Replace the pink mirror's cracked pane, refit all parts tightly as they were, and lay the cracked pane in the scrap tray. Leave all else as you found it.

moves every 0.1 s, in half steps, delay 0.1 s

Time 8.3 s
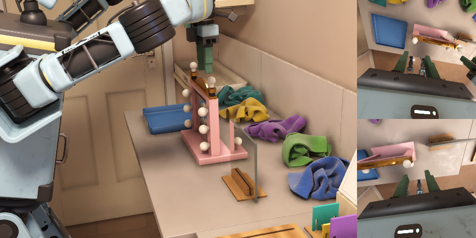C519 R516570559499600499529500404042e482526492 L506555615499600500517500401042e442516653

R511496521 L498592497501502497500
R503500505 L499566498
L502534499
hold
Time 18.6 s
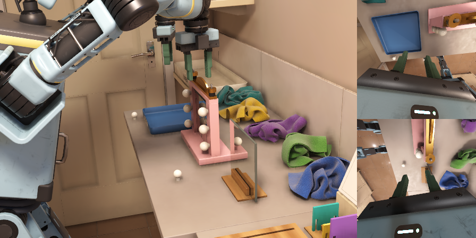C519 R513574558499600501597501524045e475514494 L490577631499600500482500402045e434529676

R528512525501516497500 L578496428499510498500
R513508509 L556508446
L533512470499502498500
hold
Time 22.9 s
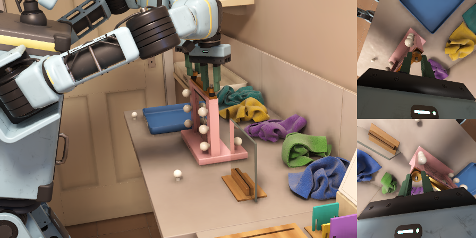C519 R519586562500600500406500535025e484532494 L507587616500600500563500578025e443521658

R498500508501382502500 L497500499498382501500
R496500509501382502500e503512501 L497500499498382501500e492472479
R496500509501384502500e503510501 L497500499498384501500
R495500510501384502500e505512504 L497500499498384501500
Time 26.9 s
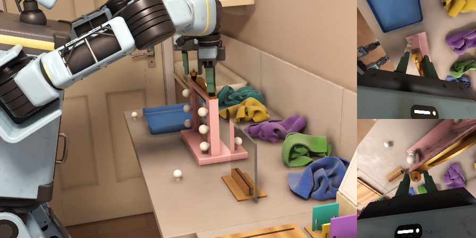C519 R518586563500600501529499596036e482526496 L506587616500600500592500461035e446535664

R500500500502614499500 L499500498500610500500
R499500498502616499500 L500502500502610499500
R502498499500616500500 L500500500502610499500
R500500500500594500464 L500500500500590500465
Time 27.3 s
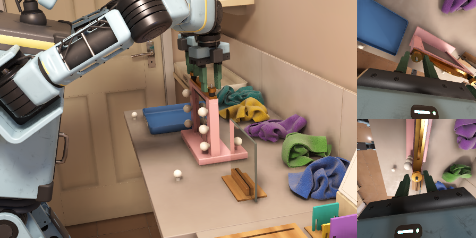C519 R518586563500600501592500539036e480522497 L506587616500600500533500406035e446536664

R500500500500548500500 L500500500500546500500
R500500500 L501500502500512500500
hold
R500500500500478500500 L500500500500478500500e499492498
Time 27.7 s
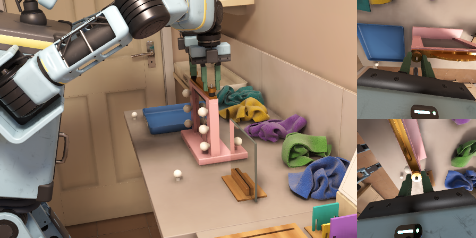C519 R518586564500600501600500508025e479520498 L506587616500600500502500400025e447538665

R498500501500434500500e505508497 L500500500500434500500
R498500501500402500500 L500500500500402500500
R500500500498392501500 L500500500500392500500
R500500500498390501500 L500500500500390500500e497482495
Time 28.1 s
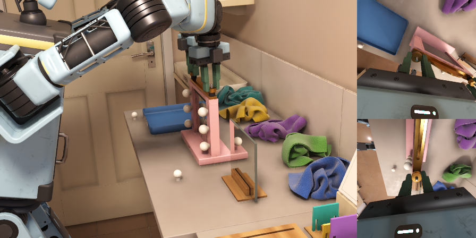C519 R518586563500600501582499558025e480522497 L506587616500600500553500415025e446536664

R501500502498390501500 L500498500498390501500
R501500502498390501500 L500498500498390501500
R501500502498390501500 L498498501500390500500
R500500504500390500500e506514499 L498498501500390500500e494480494
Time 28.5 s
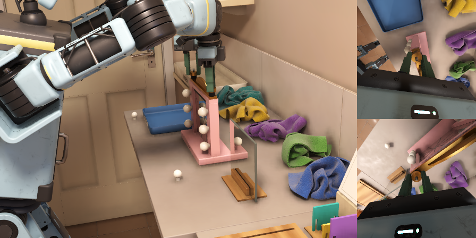C519 R518586563500600501512499599025e482527495 L507587616500600500598500482025e446533663

R500500504500388500500 L498498501498390501500
R501500506500388500500 L498498501498388501500
R500500507500390500500 L498498501500390500500e496482493
R500500507500390500500 L497498502498390501500
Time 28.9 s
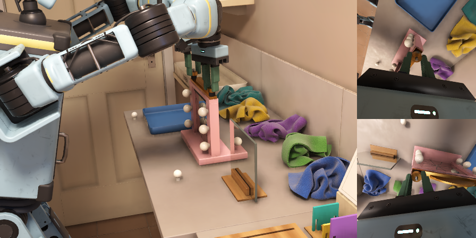C519 R518586562500600501427499568025e484531494 L507587616500600500572500570025e445528662

R498500508500390500500 L496498500498390501500e495478492
R498500508500388500500 L496498500498390501500
R496500509500390500500e504510502 L496498500498390501500
R496500509501390502500e502508503 L496498500498390501500
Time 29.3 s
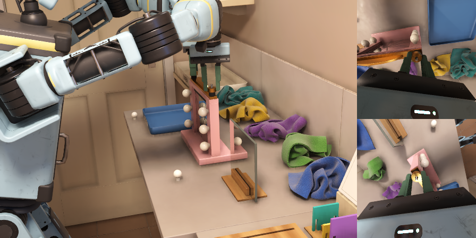C519 R519586562500600500400500491025e485534494 L507587616500600500496500600025e444524660

R495500510501388502500 L496498498498390501500
R494500509501388502500 L496498498498392501500
R494500509501390502500 L496498498498392501500e495478484
R494500509499388503500 L496498498497390499500
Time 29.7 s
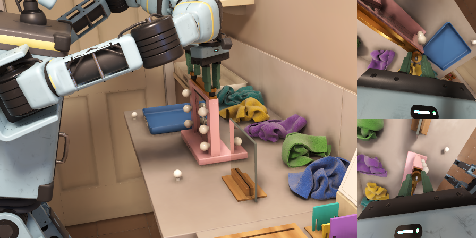C519 R519586562500600501432501427025e486536494 L507587617500600501431499572025e443520658

R494500509499388503500 L498498497497390499500
R494500509499388503500 L498498497497390499500e494472475
R493500507499390503500 L498498497497390499500
R493500507499390503500e501504502 L498498497499390498500
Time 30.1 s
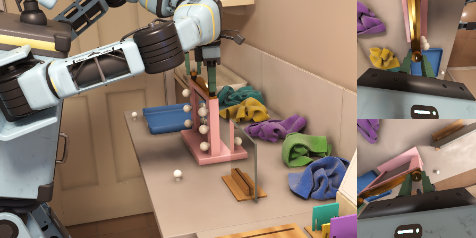C519 R519586563500600500509500400025e486540494 L507587617499600500400499497025e441515654

R493500507499388503500 L500498496499390498500
R492500505499410503500 L501498497499412498500
R492500505501454502500 L501498497499456498500
L501498497499488498500
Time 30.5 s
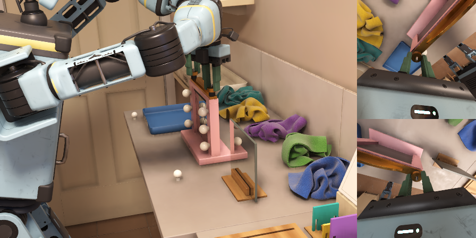C519 R519586563500600501571501430025e487541494 L506587617499600500426499433025e440510649

hold
R493500504
R493500504499500503511 L501498497499502498511
hold
hold
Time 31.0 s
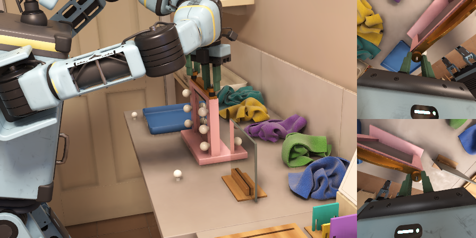C519 R519586563500600501573501432030e487541494 L506586616499600500428500431030e440510648

L500502500500500500500
R502500499500522500500 L502502499500522500500
R500500500502566499500 L500502500500566500500e509524525
R500500500502598499500 L500500500500600500500
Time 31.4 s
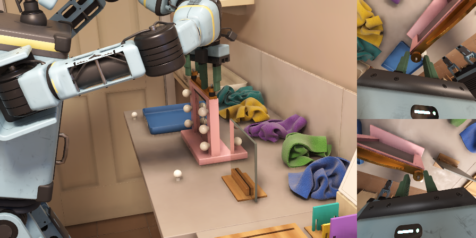C519 R518586563499600501563501422036e487541494 L507586616500600500419500442036e440512651

R500500500500608500500 L501500502500610500500
R501500502500610500500e496488500 L500498500502612499500
R500500500502610499500 L500500500502612499500
R500498500502610499500 L500500500500612500500
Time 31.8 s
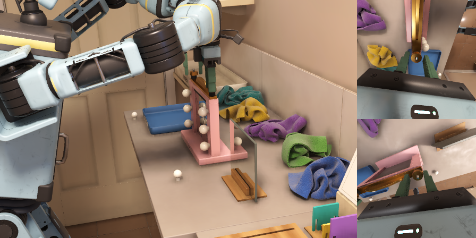C519 R518586564499600501497501400036e486539494 L506586616500600500401500511036e442517655

R500500500500610500500 L500502500500612500500
R500500500500610500500e496486500 L500500500500614500500
R500500500502610499500 L500500500500614500500
R500500500502610499500 L500500500502612499500
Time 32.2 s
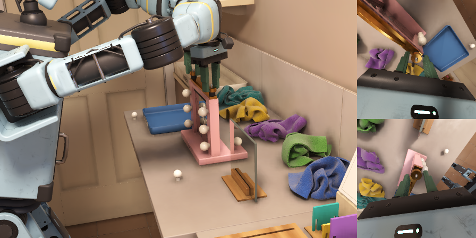C519 R518586564500600501418500443036e486536494 L507586616499600500452500588036e444524660

R500500500502610499500e496486500 L500500500502612499500
R500500500502610499500 L500500500500612500500
R500500500500610500500 L500500500500612500500
R500502500500610500500e495482503 L500502500500612500500e501516506
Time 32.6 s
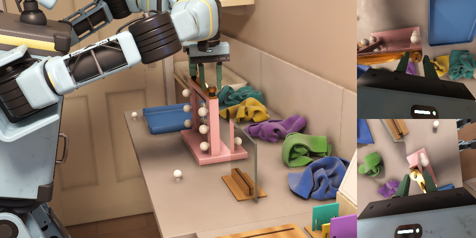C519 R518586563500600501403500524036e485534495 L506586616500600500535500594036e445529662

R500498500502610499500 L500500500500612500500
R499498498502610499500 L500500500500612500500
R502500499502610499500 L500500500500614500500
R500500500500610500500e492480505 L500500500500612500500e502512503
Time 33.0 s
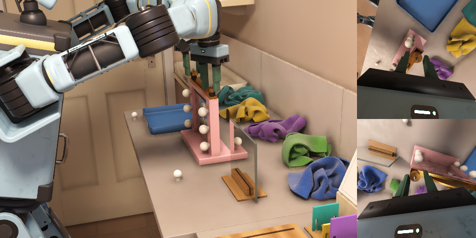C519 R518586563500600501453499588036e483530495 L506586616500600500594501535036e446532663

R500500500500610500500 L500500500500612500500
R500498500502608499500 L499500498500612500500
R501502497502606499500 L500502500502610499500e501504502
R502500499500606500500e490478506 L500500500502608499500
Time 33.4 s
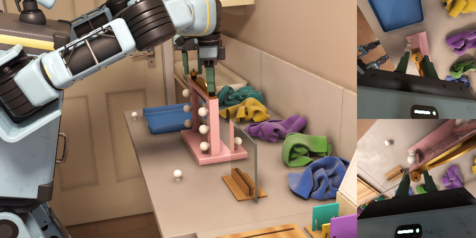C519 R518586564500600501533499595036e482526496 L506587616499600500588501453036e446534664

R500500500500608500500 L499498498500610500500
R500498500502608499500 L500500500500612500500
R500498500502610499500 L501500502500612500500e501510502
R500500500500594500464 L500500500500596500464
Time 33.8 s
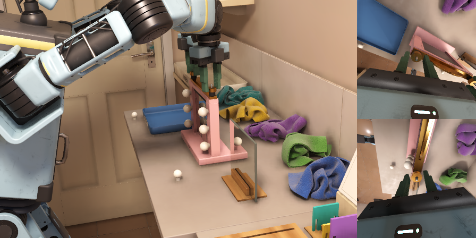C519 R518586563500600501591500541036e479521497 L506586616500600500523500403036e447537664

R500500500500550500500 L500500500500552500500
hold
hold
R497502499500482500500 L499502498500482500500
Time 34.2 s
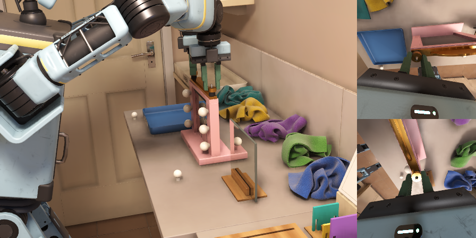C519 R519585564500600501600500508024e479520498 L506586616500600500490500401025e447537664

R497502499498438501500 L500502500500438500500
R497502499498402501500 L500502500500402500500
R497502499499390503500 L500502500500390500500e498486497
R499502498499388503500 L500502500500388500500
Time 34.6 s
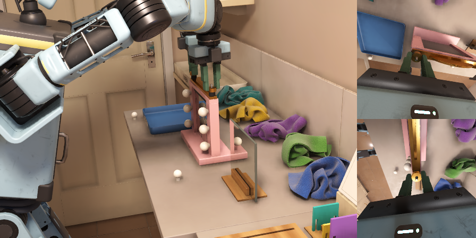C519 R518585564500600501588499547024e480522497 L506586616500600500530500405025e447537664

R500502500498386501500 L500502500500388500500e497482495
R500502500498388501500 L500502500498390501500
R501502502498388501500e508518497 L500502500498390501500
R499502503498386501500 L498502501498390501500
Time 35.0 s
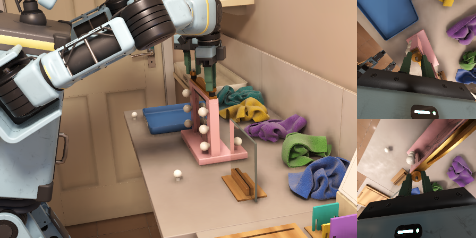C519 R518585563500600501515499599024e482528495 L507586616500600500595500468025e446532663

R500502504500386500500 L498502501498390501500e494478494
R500502504500386500500 L498502501498390501500
R500502507500388500500 L497502499500390500500
R500502507498386501500e504512502 L497502499498388501500
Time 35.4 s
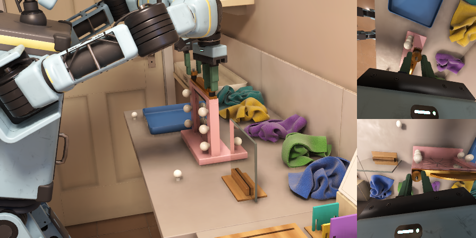C519 R518585563500600501445499583024e484531494 L507586616500600500592500540025e445529662

R498502508500386500500 L497502499498390501500
R498502508500388500500 L497502499498392501500
R496502509500386500500 L497502499498390501500
R496502509501386502500 L497502499498390501500e495480489
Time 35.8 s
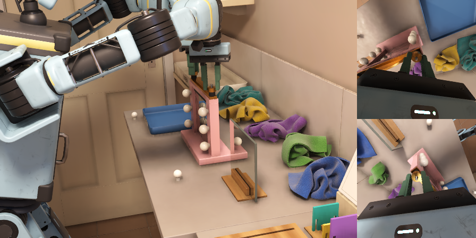C519 R519585562500600500401500515024e485533494 L507586616500600500532500595025e444526661

R495502510501386502500 L497502499498390501500
R495502510502386503500 L497502499498390501500e495476484
R494502509502386503500 L497502499497390499500
R492502510501388502500 L497502499497390499500
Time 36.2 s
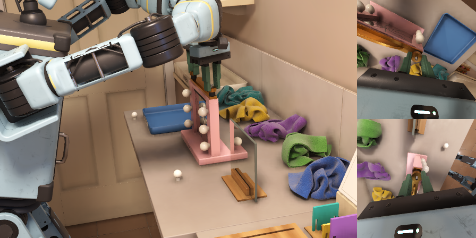C519 R519585562500600500430500428024e486537494 L507586616500600501442499581025e442519657

R492502510499386503500e503512501 L499502498497390499500
R494502509499386503500e502508503 L499502498498390501500
R491502508499386503500e504512502 L499502498497390499500
R491502508498386504500e503512505 L499502498499390498500
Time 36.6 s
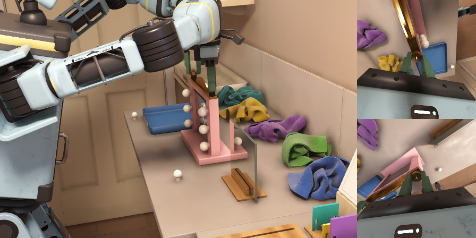C519 R519585563501600501506501400024e486539494 L507586617499600500401499511025e441515654

R493502507498386504500e503512505 L499502498500390500500e494472471
R492502505499404503500 L499502498499408498500
R492502505499446503500 L499502498499450498500
R493502504
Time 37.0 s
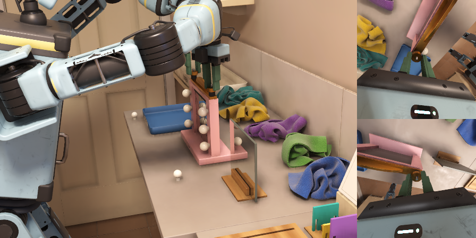C519 R519585563501600501571500429024e487541494 L506586616499600500418500443025e440510649

L502502499500498500500
hold
hold
hold
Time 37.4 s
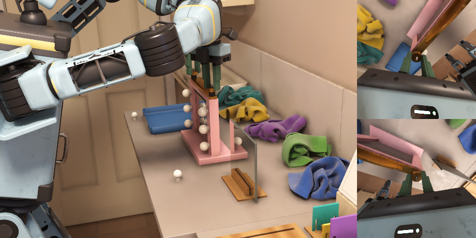C519 R519585563500600501573500431024e487541494 L506586617499600500420500440025e440510649

R493502504501498502512 L499502498499502498511
hold
hold
hold
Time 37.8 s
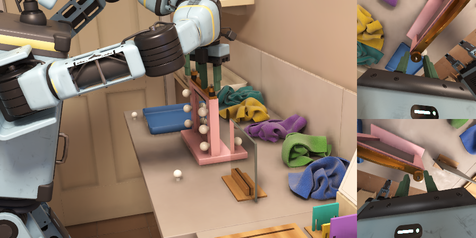C519 R518585564500600501573501432036e487541494 L506586616500600500420500440036e440510649

R502500499500516500500 L502500499500518500500
R500500500500560500500 L500500500501560502500e508528528
R500500500500596500500 L500500500501596502500
R500500500500608500500 L502500503500608500500
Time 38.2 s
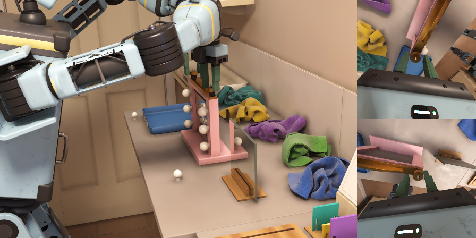C519 R518585563500600501550501413036e487541494 L506586616499600500405499467036e441513652

R500502500500610500500 L501502502500610500500
R500500500502610499500e497486499 L500500500500610500500
R500502500502610499500 L499500498500612500500
R502500499502610499500 L500502500500610500500
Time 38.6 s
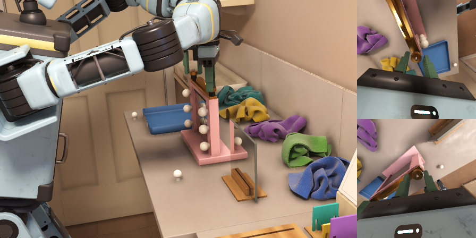C519 R518585564500600501469501405036e486539494 L506586616499600500413499548036e442519657

R500500500502612499500 L500500500500610500500e503518512
R500500500500610500500 L500500500500610500500
R499500498500610500500e496486500 L500502500500610500500
R500500500502610499500 L500500500499612498500
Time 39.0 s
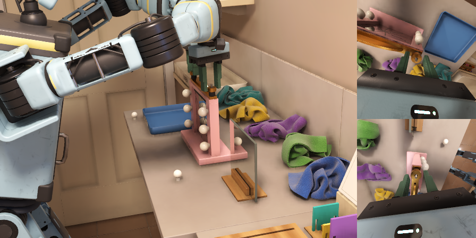C519 R518585563500600501405500469036e485536494 L506586616499600500488500599036e444525660

R500500500502610499500 L500500500499610498500
R500502500502610499500e494482501 L500502500502610499500e503514505
R500500500500610500500 L500502500502610499500
R500498500502610499500 L499500498500610500500
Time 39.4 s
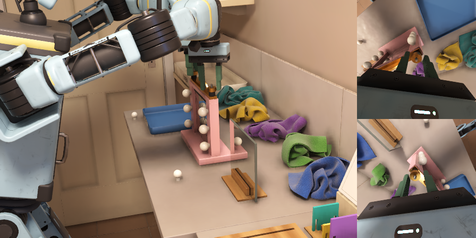C519 R518585564500600501413500550036e484532495 L506586616500600500566500575036e445529662

R500502500502610499500 L500504500501610502500
R502502499502610499500 L501500502500610500500
R502500499502610499500e493480504 L500500500500610500500e502510503
R499500498500610500500 L500500500500610500500
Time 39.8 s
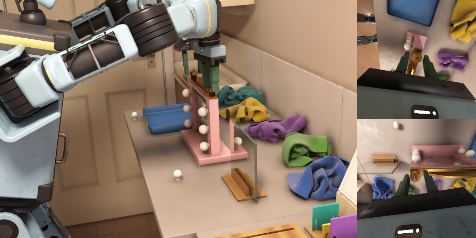C519 R518586563500600501469499595036e483530495 L506586616499600500599501511036e446533663

R500498500500608500500 L499500498500610500500
R500500500502606499500 L500500500500608500500e501504502
R500500500502606499500e492480505 L500500500500606500500
R501500497500608500500 L500500500500606500500
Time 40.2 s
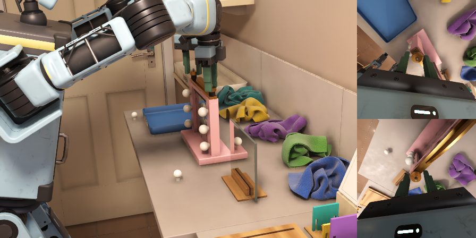C519 R518586564500600501549499587036e482526496 L506586616499600500575501434036e446534664

R500498500502610499500 L500500500500610500500
R500504500502608499500e489478509 L500504500500610500500
R502500499502596499464 L502500499501596497464
R500498500500556500500 L500498500502556499500
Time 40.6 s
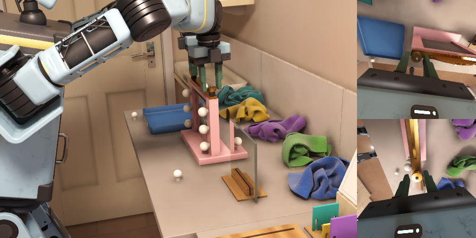C519 R518585563500600501597500524036e480521497 L506586616499600500504500400036e447537664

hold
hold
R497500499501486502500 L499500498500486500500
R497500499501444502500 L499500498500444500500e496490500
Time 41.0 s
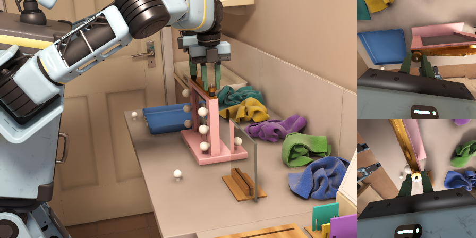C519 R518585564500600501599500513025e479520498 L506586616500600500492500400025e447538664

R498500501498404501500 L499500498498406501500
R498500501498390501500 L500500500498392501500
R498500501498390501500 L500500500498390501500e496486498
R498500501498390501500 L500500500500390500500
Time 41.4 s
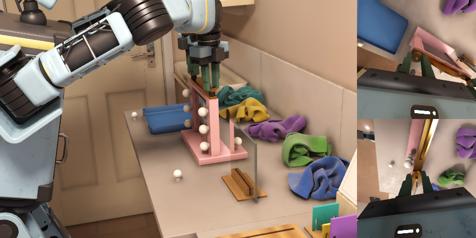C519 R518585563500600501570499571025e481523497 L507586616499600500555500417025e447536664

R499500503499390503500 L500500500500390500500
R499500503499388503500e506516499 L500500500500390500500e495482496
R499500503498390501500 L500500500500390500500
R500500504500390500500 L498500501497390499500
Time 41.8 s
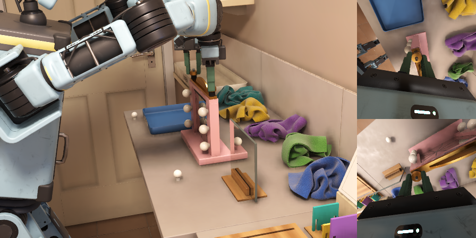C519 R518585563499600501494499600025e482528495 L507586616499600501599501485025e446532663

R499500506500390500500 L498500501497390499500
R499500506500390500500 L498500501500390500500e497482492
R500500507500388500500 L497500499500390500500
R498500508500390500500 L497500499498390501500e493478493
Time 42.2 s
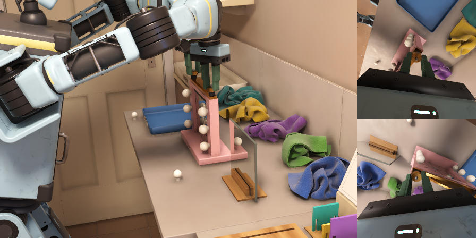C519 R518585562500600501416499554025e484532494 L507586616500600500570500571025e445528662

R498500508500390500500 L497500499498390501500
R498500508500390500500 L497500499498390501500
R496500509501390502500e503510501 L497500499498390501500
R496500509501388502500e503510501 L497500499498390501500
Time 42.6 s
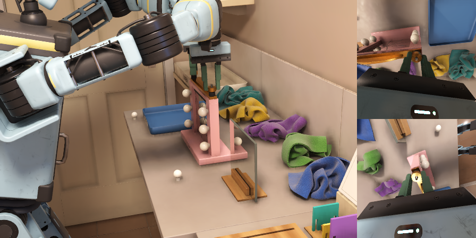C519 R519585562500600500401500485025e485535494 L507586616500600500504500600025e444525660

R495500510501388502500e504512502 L497500499498390501500
R494500509501388502500e504512502 L497500499498390501500
R494500509499388503500 L497500499497390499500
R494500509499388503500 L499500498497390499500e494474483
